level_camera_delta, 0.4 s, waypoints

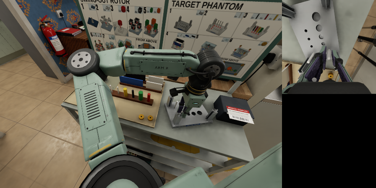R 192 417 274, 0 100 0, -8 0 -100, 16. Base. Head -23 47. Camera 1347, 0 73 68, 100 0 0

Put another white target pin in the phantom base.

R492442504500500500500 B500500500
